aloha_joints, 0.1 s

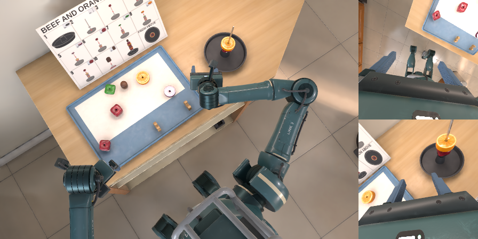R joints 120 72 -112 124 -126 95 94, 466 -406 950, 51 -52 -68, -71 -70 0, 67. L joints 156 20 -125 78 -32 101 -135, 399 120 1166, 0 0 -100, 0 -100 0, 110. Torso joints 260. Base. Camera 210 3 2153, 15 -17 -97, -73 -69 0
[2.715, 0.343, -2.178, 1.369, -0.553, 1.757, -2.363, 1.00, 2.090, 1.248, -1.955, 2.166, -2.200, 1.655, 1.637, 0.61, 0.260, 0.000, 0.000, 0.000]

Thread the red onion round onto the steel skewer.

[2.715, 0.343, -2.178, 1.369, -0.553, 1.757, -2.363, 1.00, 2.031, 1.059, -1.953, 2.126, -2.169, 1.678, 1.796, 0.61, 0.261, 0.000, 0.000, 0.000]
